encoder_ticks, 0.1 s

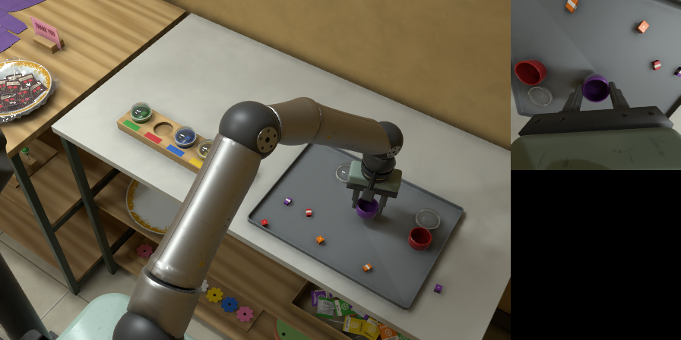R joints -4 48 -28 84 25 54 -49, 623 -143 59, 0 0 -100, -31 95 0, 48. Torso joints 488. Base. Camera -213 -367 1181, 54 34 -77, 55 -84 1
2004,2597,1734,3004,2334,2659,1496,48,488,0,0,2048

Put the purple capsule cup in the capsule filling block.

1942,2564,1735,3053,2325,2644,1547,42,488,0,0,2048
